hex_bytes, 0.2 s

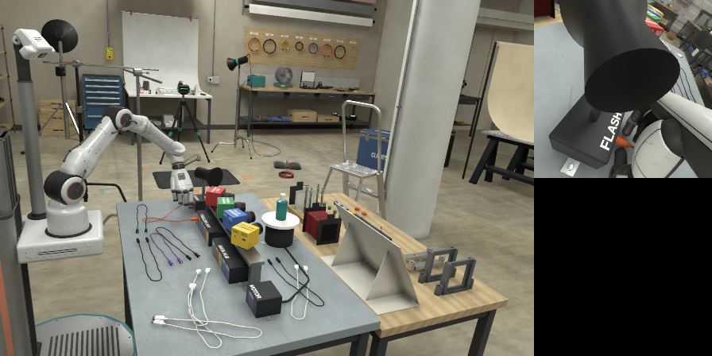R -341 809 1920, 10 98 15, 33 11 -94, 12, tips 24 43 155, 25 91 157, 9 62 104, -14 57 92, -30 56 83. Base. Camera 836, 2 31 95, 100 -8 0

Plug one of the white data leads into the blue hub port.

7ED7FC79D800800800E978008008008008008007FA80280D800800800800800800800800800
